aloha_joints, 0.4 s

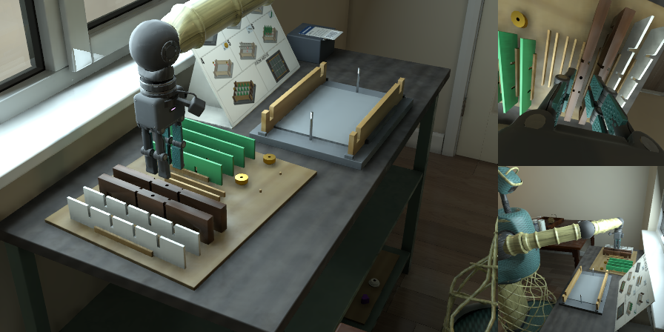R joints 97 -8 71 54 108 79 78, 850 270 116, 0 0 -100, 33 94 0, 29. Torso joints 589. Camera 451 1269 754, 20 -83 -52, -97 -23 0
[1.701, -0.137, 1.242, 0.945, 1.885, 1.376, 1.367, 0.26, 0.589]

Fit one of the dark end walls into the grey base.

[1.689, -0.134, 1.237, 0.951, 1.878, 1.358, 1.371, 0.26, 0.589]
